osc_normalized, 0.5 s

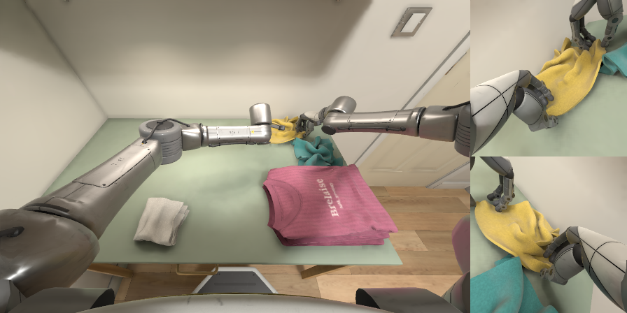R 768 -340 782, 4 1 -100, 93 37 4, 24, tips 16 32 134, 25 73 136, 7 71 136, -11 64 132. L 741 -141 777, 4 -1 -100, -96 28 -4, 33, tips 14 -24 134, 25 -74 136, 6 -72 135, -11 -63 131. Base. Head 0 49. Camera 133 -1 1327, 66 0 -75, 0 -100 0

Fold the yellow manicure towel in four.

[0.020, 0.007, 0.001, 0.000, 0.000, 0.000, 0.81, 0.006, 0.037, 0.000, 0.001, -0.002, -0.003, 0.000, -0.047, -0.006, 0.000, -0.058, -0.005, 0.018, -0.005, 0.002, 0.000, 0.000, 0.000, 0.67, 0.008, -0.054, 0.002, 0.000, -0.012, -0.004, 0.001, 0.045, 0.003, 0.000, 0.051, 0.005, 0.000, 0.000, 0.000, 0.000, 0.000]
